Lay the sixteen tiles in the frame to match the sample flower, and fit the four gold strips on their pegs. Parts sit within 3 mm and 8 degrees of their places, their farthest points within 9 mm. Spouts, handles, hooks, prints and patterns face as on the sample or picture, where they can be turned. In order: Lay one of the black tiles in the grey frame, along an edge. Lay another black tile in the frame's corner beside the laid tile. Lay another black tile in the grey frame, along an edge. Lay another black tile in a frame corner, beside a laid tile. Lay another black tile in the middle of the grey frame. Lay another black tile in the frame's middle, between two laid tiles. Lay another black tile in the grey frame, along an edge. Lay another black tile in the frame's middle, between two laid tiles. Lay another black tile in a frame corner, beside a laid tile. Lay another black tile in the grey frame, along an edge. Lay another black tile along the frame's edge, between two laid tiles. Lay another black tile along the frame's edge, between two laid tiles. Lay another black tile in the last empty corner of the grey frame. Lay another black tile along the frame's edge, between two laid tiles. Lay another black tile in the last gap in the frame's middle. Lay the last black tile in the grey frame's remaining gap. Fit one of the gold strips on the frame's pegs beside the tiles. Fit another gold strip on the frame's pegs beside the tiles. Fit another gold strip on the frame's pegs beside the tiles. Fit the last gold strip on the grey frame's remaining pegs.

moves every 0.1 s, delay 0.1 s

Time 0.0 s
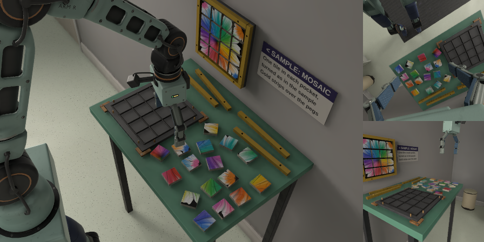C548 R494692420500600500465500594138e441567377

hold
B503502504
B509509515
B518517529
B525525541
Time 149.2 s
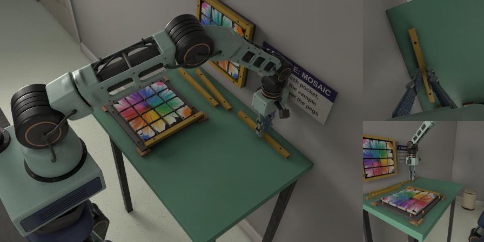C548 R571747460503600502419503442015e505627424

R496487500
R489483500
R479482501
R467485502
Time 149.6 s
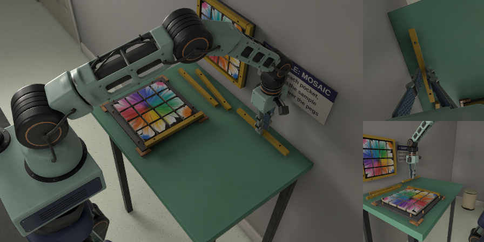C548 R568741460503600502419504442015e502618424

R455490502
R444493502
R439496503500499501500
R438499503
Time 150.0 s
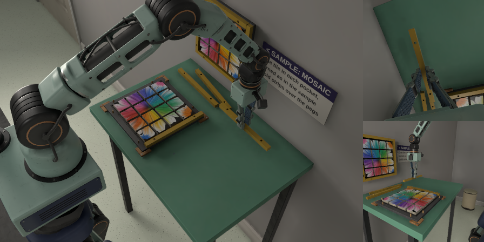C548 R547737462504600502419505442015e492602425

R437500503
R437500503499500501500
R438500503
R440500502
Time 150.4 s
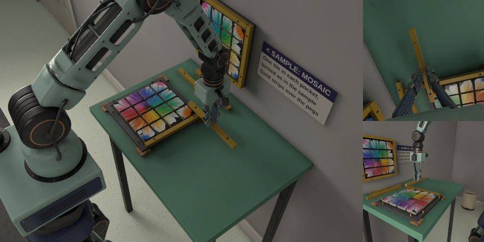C548 R520736464504600502419504441015e480592430

R439500502
R437500503
R438500503
R439500503
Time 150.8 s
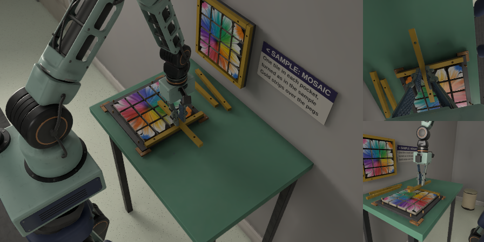C548 R493736465503600502419504441015e466586437

R439500503
R438501503
R444502502
R455503502499499501500
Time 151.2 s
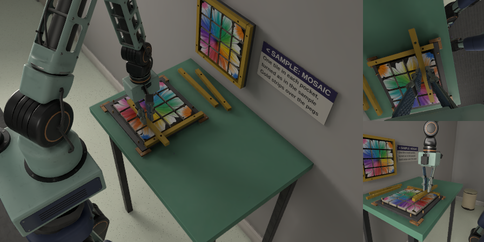C548 R463737467504600502419504441015e450583444

R469504501
R480506501
R490506500
hold
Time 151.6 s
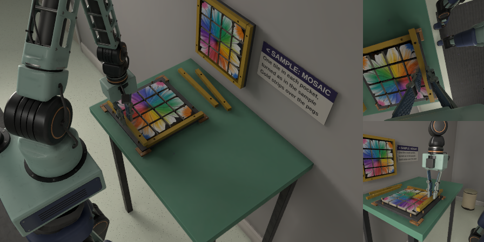C548 R454739467503600501420503441015e444584448

R500501500501500500500
hold
hold
hold
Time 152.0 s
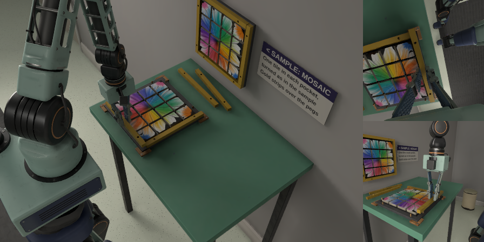C548 R453739467503600502419504441015e444584448

R500503501
R500506501
R500508501
R500508500
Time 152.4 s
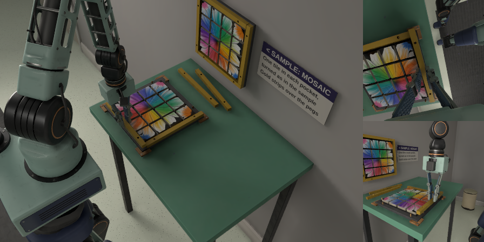C548 R453742468503600502419503441015e444586450

R500506500
R500505500
R500503500499500500500
hold
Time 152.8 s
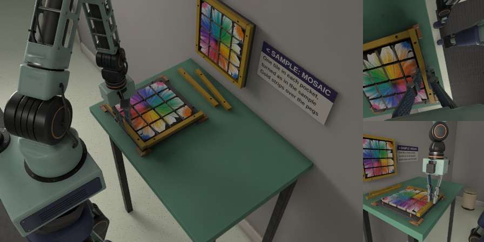C548 R453743468503600502420503441015e445587451

hold
R500501500500500499510
R500501500500500500509
hold
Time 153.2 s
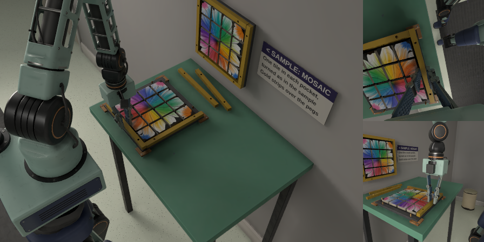C548 R453743468503600502419503441024e445587451

hold
R500499500
R499493500
R498489499499500501500
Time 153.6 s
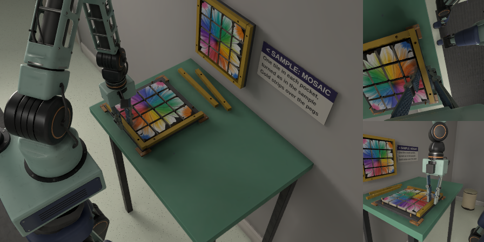C548 R453742468503600502419503441024e444586450

R494492495
R491499492499500502500
R493505494
R498509498
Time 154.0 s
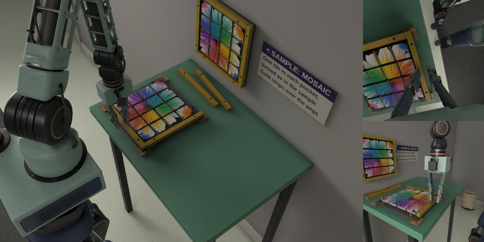C548 R450741465500600500419501441024e445585449

R499509500
R499506500
R499501500
R500495500
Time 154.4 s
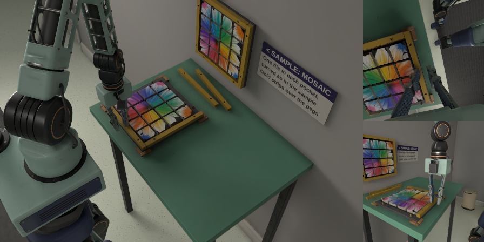C548 R450743465501600501419501441024e444586450

R505489504
R511485508
R520488517e506495492
R529493524
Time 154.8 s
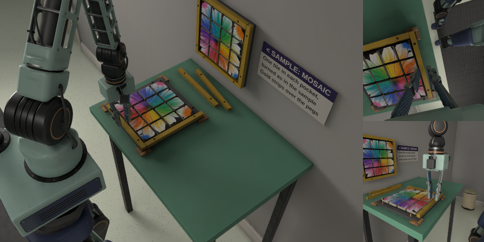C548 R457737470500600500419501441024e446583446

R537496531500501500500
R543498535
R545499537
R546500537
